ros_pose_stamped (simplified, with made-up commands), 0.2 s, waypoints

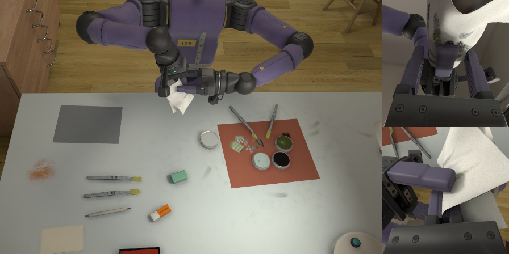R 360 -57 222, 5 42 -91, -11 -90 -42, 2. L 360 -65 241, -12 -99 -9, 99 -12 0, 48. Camera 983 -156 958, -54 12 -83, 8 99 9
right_pose: {position: {x: 0.3603, y: -0.0570, z: 0.2218}, orientation: {x: -0.975, y: 0.060, z: -0.012, w: 0.216}}
right_gripper: {position: 0.0018}
left_pose: {position: {x: 0.3604, y: -0.0647, z: 0.2413}, orientation: {x: 0.554, y: 0.488, z: -0.505, w: 0.447}}
left_gripper: {position: 0.0482}

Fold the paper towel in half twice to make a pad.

right_pose: {position: {x: 0.3604, y: -0.0570, z: 0.2219}, orientation: {x: -0.974, y: 0.060, z: -0.012, w: 0.216}}
right_gripper: {position: 0.0000}
left_pose: {position: {x: 0.3589, y: -0.0741, z: 0.2366}, orientation: {x: 0.554, y: 0.488, z: -0.506, w: 0.447}}
left_gripper: {position: 0.0342}
